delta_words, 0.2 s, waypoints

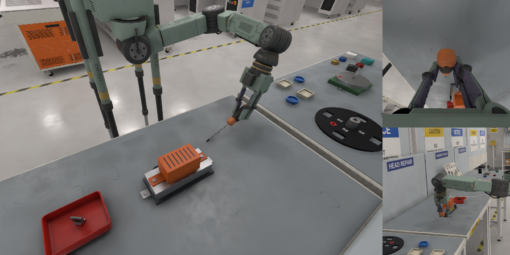R 191 423 555, -27 94 -23, 55 -5 -83, 31. Base. Camera 499, 3 67 74, 100 -4 0

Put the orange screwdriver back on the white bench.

R right 9 down 32 away 6 tipaway 0 close 31 B500500500
